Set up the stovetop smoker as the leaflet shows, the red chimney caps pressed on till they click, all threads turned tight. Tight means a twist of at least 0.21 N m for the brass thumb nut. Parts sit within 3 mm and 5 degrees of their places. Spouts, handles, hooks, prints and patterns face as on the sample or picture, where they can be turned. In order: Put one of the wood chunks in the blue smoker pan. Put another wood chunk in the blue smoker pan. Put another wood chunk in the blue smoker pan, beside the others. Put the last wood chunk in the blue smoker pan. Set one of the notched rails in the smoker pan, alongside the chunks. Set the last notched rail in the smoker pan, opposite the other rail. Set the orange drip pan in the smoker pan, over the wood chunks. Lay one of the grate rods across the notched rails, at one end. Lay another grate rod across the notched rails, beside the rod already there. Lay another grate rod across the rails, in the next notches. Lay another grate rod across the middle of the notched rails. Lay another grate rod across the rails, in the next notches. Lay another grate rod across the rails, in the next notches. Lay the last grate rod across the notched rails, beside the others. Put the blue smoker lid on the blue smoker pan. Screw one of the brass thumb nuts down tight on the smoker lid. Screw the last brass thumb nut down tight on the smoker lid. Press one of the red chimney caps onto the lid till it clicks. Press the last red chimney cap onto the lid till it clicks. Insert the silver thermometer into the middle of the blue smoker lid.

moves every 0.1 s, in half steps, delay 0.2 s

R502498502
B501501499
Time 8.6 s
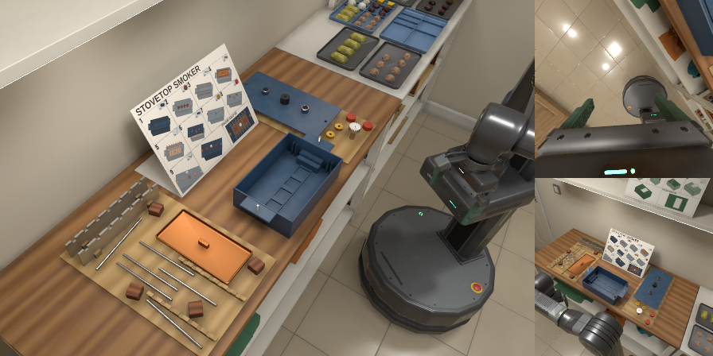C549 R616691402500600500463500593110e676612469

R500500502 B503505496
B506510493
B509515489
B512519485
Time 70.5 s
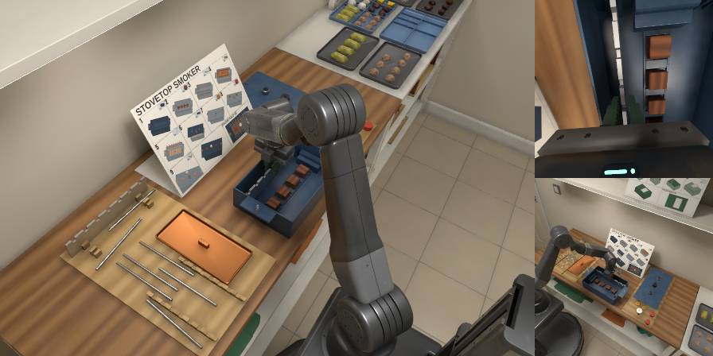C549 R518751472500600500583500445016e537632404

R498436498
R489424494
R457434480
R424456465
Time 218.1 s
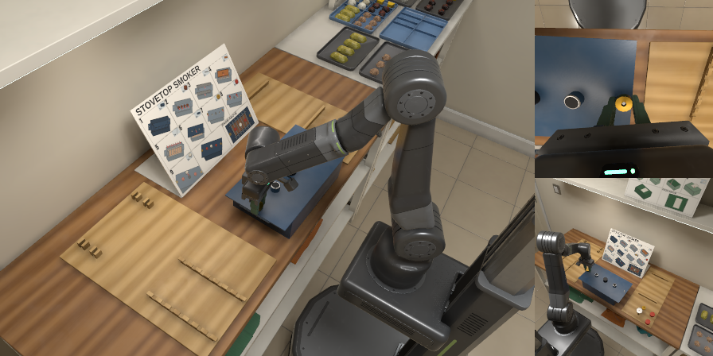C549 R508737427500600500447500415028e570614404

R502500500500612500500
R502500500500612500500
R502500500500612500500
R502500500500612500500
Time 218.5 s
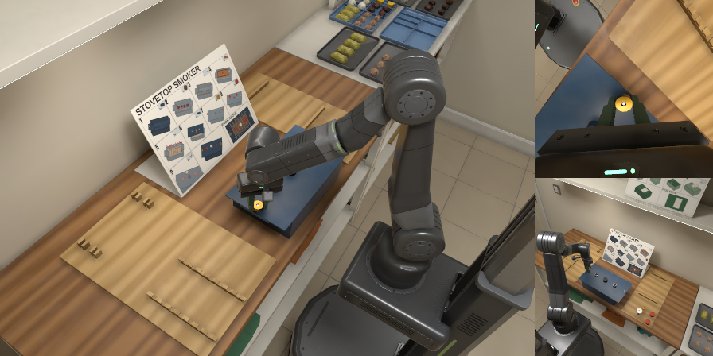C549 R507737427500600500402500482028e570614404

R502500500500612500500
R502500500500610500500
R502500500500610500500
R502500500500612500500
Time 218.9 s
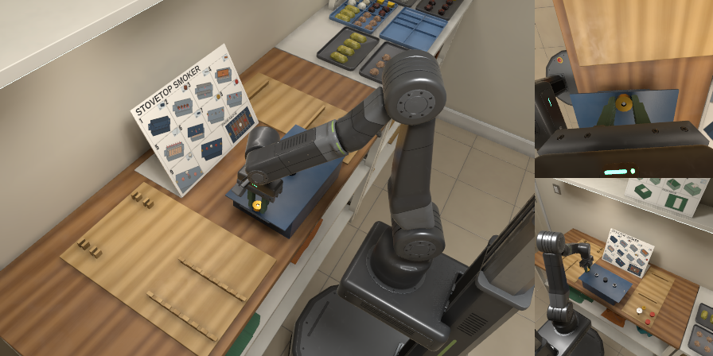C549 R507737427500600500421500561028e570614404

R502500500500612500500
R502500500500612500500
R502500498500612500500
R502500498500612500500
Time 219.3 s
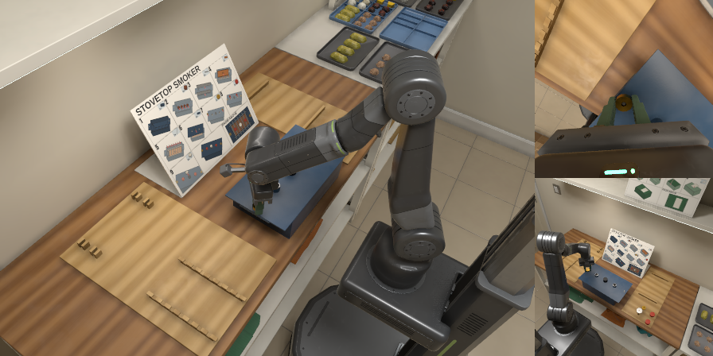C549 R507737427500600500491500600028e570614404

R502500498500612500500
R502500498500612500500
R502500498500610500500
R502500498500610500500
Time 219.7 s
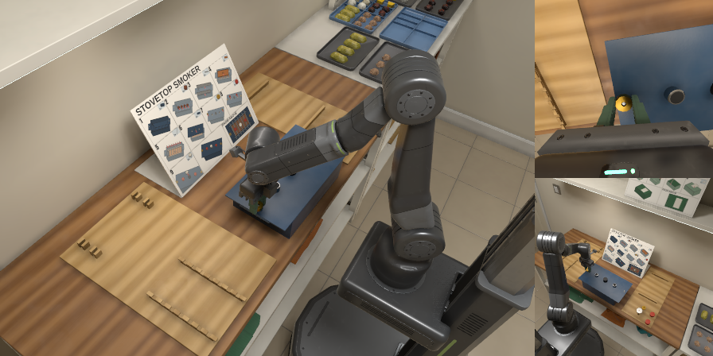C549 R507737427500600500568500573028e570614404

R502500498500612500500
R502500500500612500500
R502500500500612500500
R502500500500612500500
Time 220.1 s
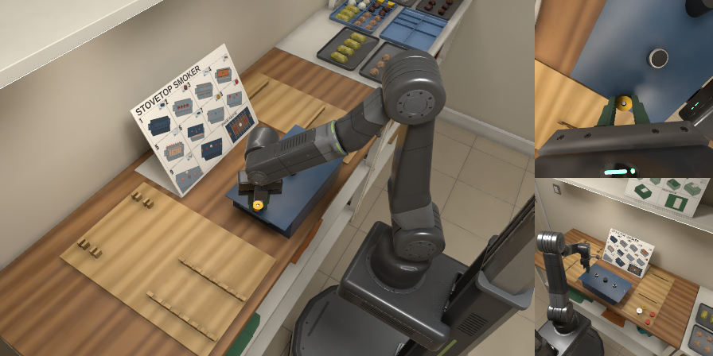C549 R507737427500600500600500499027e570614404

R502500500500612500500
R502500500500612500500
R502500498500610500500
R502500498500604500500
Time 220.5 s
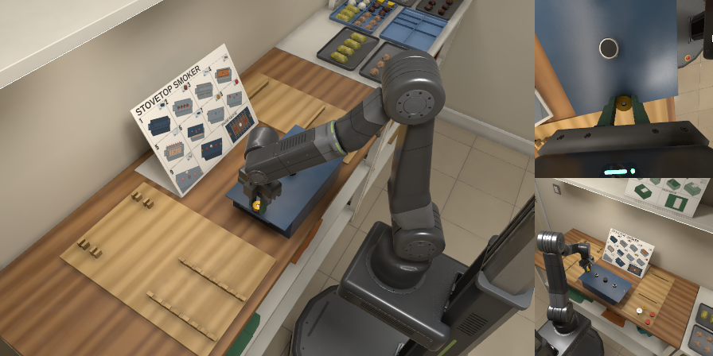C549 R507737427500600500567500426027e570614404

R502500498500566500500
R502500498500524500500
hold
hold
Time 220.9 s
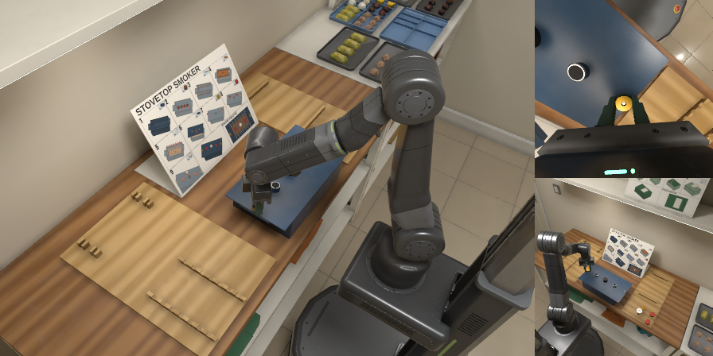C549 R507737427500600500513500401027e570614404

R502500498500498500510
R502500498500498500509
hold
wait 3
R502498500500492500500
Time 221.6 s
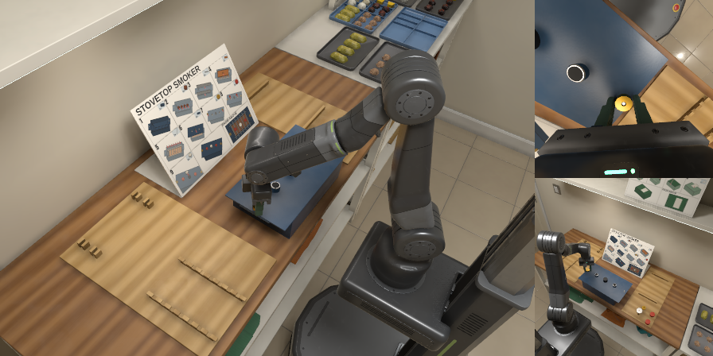C549 R508737427500600500513500401036e570614404

R502498500500454500500
R502498500500414500500
R500500500500394500500
R500500500500388502500
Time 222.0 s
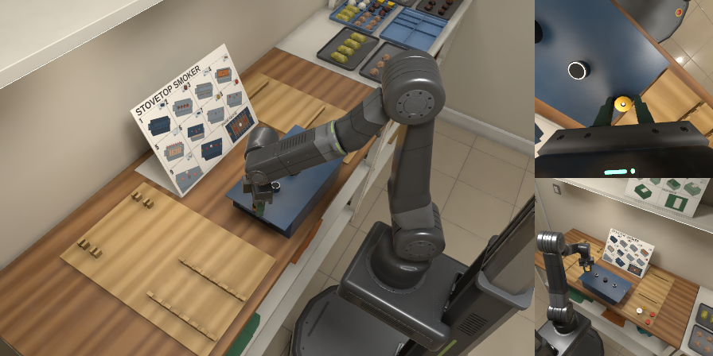C549 R508737427501600500527500404036e570614404

R502500500500388502500
R502498500500390500500
R502498500500390500500
R500500500500388500500
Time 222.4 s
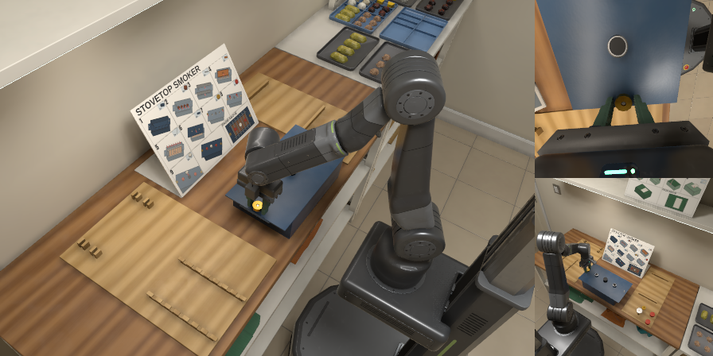C549 R508737427500600500588500453036e570614404

R502500500500388500500
R502498500500388500500
R502498500500388500500
R502500500500390500500
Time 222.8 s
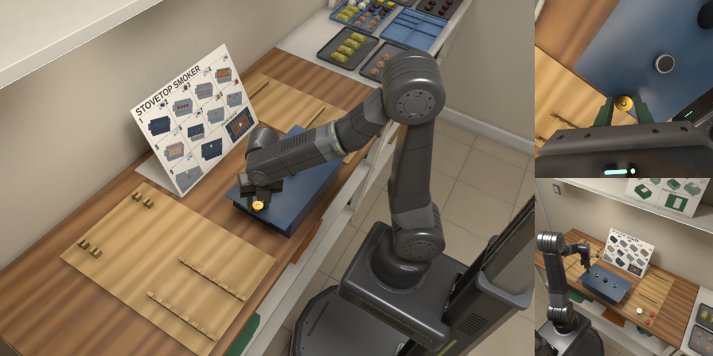C549 R507737427500600500597500524036e570614404

R500500500500390500500
R500498500500388500500
R502498500500388500500
R502500500500390500500
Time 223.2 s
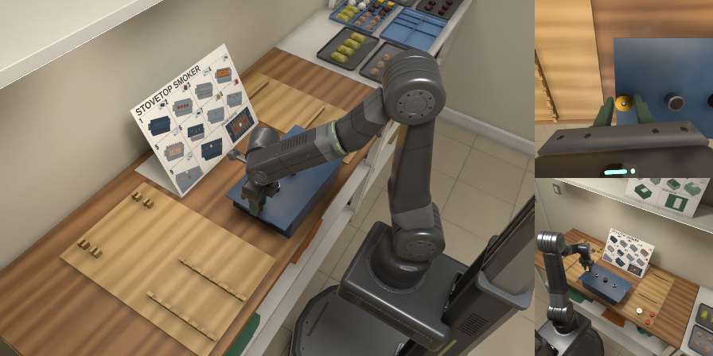C549 R508737427500600500539500592036e570614404

R502500500500390500500
R502498500500388500500
R502498500500388500500
R502500500500390500500
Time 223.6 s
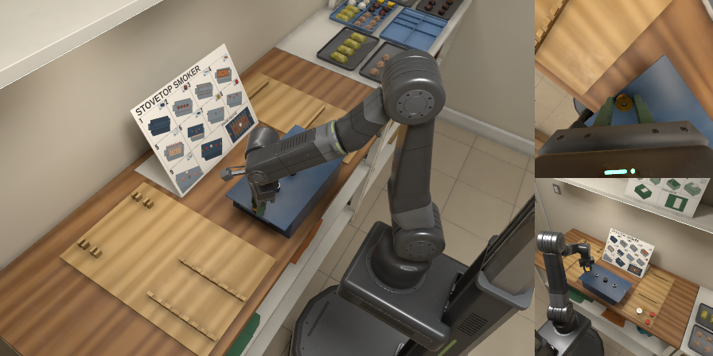C549 R507737427500600500468500595036e570614404

R502500500500390500500
R502500500500388500500
R500498498500388500500
R500498498500388500500
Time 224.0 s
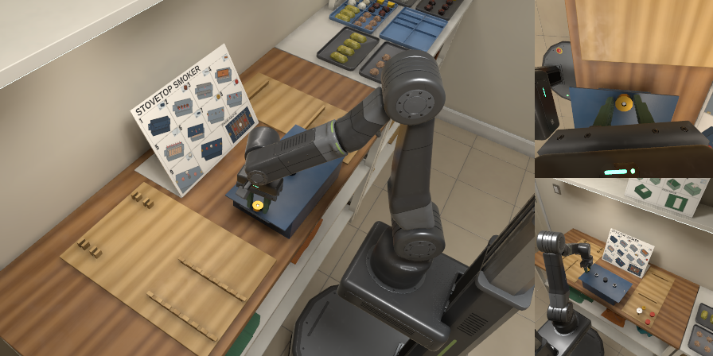C549 R508737427500600500405500531036e570614404

R502498500500388502500
R502500500500390502500
R502500500500390500500
R502500500500396500500
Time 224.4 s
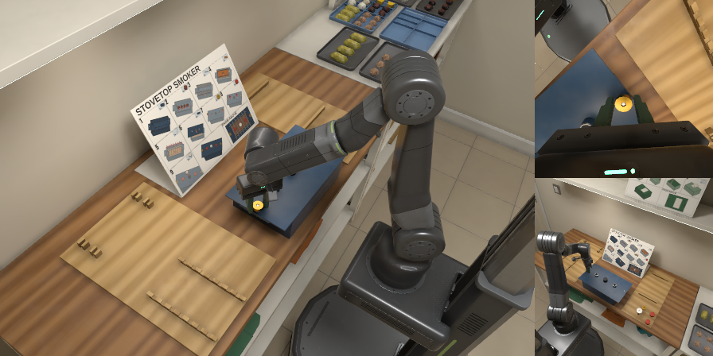C549 R507737427500600500413500450036e570614404

R502498500500434500500
hold
hold
R500500500500500500464
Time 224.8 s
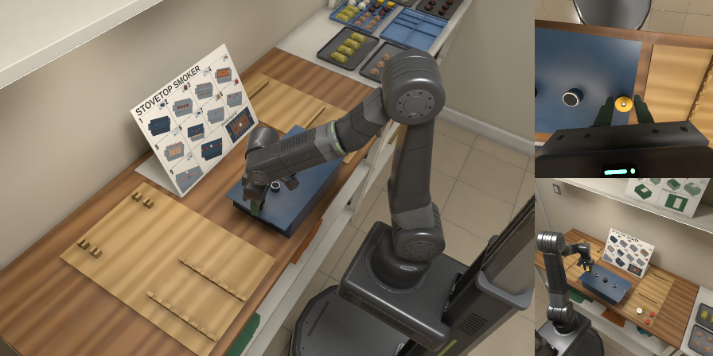C549 R508737427500600500465500406036e570614404

hold
hold
hold
hold
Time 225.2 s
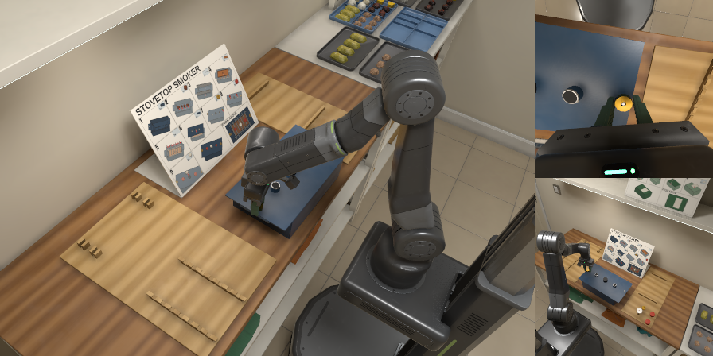C549 R507737427500600500466500406029e570614404

hold
R502498498500546500500
R502498498500592500500
R502498498500610500500
R502498498500612500500
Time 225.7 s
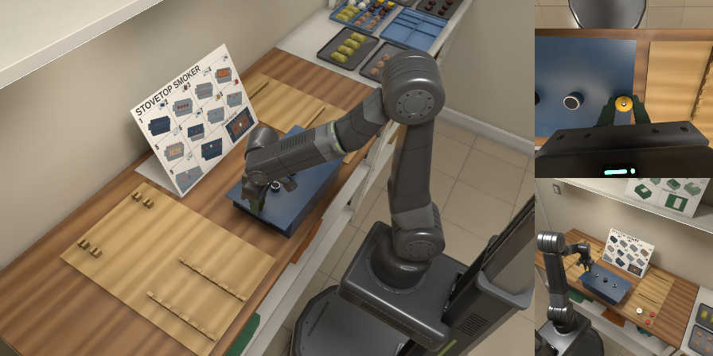C549 R507737427500600500446500416029e570614404

R502498498500612500500
R502498498500612500500
R502498498500612500500
R502498498500614500500
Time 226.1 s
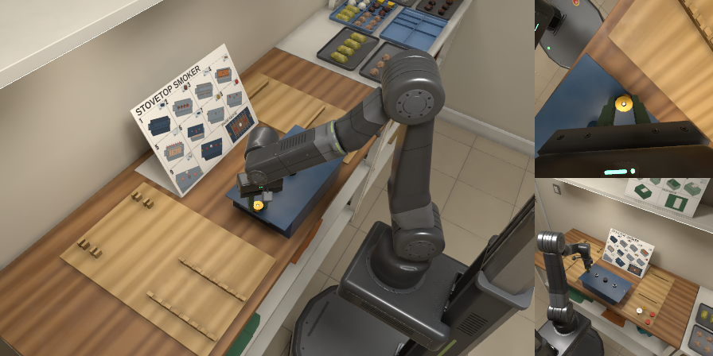C549 R507737427500600500402500482029e570614404

R502498498500614500500
R502498498500612500500
R502498498500612500500
R502498500500612500500
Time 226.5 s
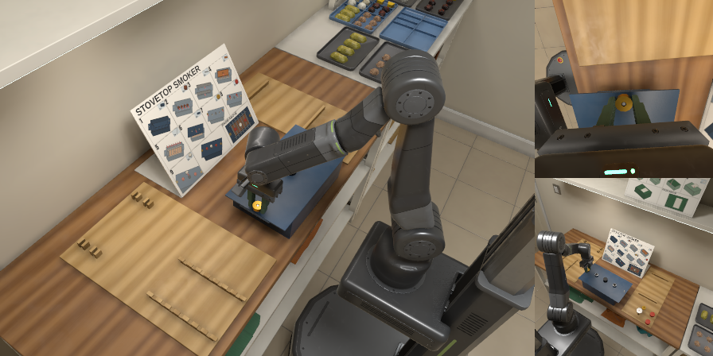C549 R507737427500600500421500561029e570614404

R502498500500612500500
R502498498500612500500
R502498498500612500500
R502498498500612500500
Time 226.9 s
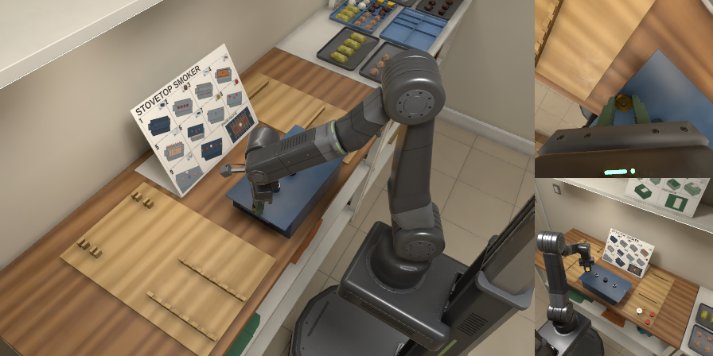C549 R507737427500600500481500598029e570614404

R502498498500610500500
R502498498500610500500
R502498498500612500500
R502498498500612500500
